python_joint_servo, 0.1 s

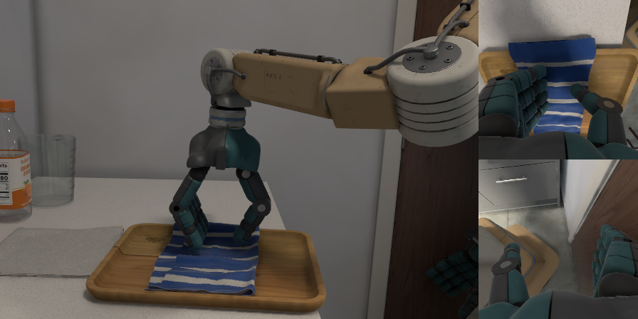R joints -23 8 65 80 -34 -15, 230 -226 621, 51 41 -75, 61 -80 -3, 156, tips 0 -96 181, 43 93 184, 14 93 184, -14 93 184, -43 93 184. L joints 1 55 95 54 -92 44, 398 538 954, 4 2 -100, -78 -63 -4, 46, tips 0 38 180, 43 -34 183, 14 -34 183, -14 -34 183, -43 -34 183. Torso joints 672. Camera -154 1108 1245, 65 -73 -21, -74 -67 3
right.servo_j([-0.410, 0.138, 1.130, 1.402, -0.599, -0.265])
right.gripper.move(0.156)
right.move_thumb(0.000, -0.096, 0.181)
right.move_index(0.043, 0.093, 0.184)
right.move_middle(0.014, 0.093, 0.184)
right.move_ring(-0.014, 0.093, 0.184)
right.move_little(-0.043, 0.093, 0.184)
left.servo_j([0.023, 0.968, 1.666, 0.948, -1.608, 0.764])
left.gripper.move(0.046)
left.move_thumb(0.000, 0.038, 0.180)
left.move_index(0.043, -0.034, 0.183)
left.move_middle(0.014, -0.034, 0.183)
left.move_ring(-0.014, -0.034, 0.183)
left.move_little(-0.043, -0.034, 0.183)
torso.move(0.672)

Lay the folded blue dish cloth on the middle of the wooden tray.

left.servo_j([0.024, 0.965, 1.664, 0.945, -1.608, 0.763])
left.gripper.move(0.048)
left.move_thumb(0.000, 0.039, 0.181)
left.move_index(0.043, -0.035, 0.184)
left.move_middle(0.014, -0.035, 0.184)
left.move_ring(-0.014, -0.035, 0.184)
left.move_little(-0.043, -0.035, 0.184)
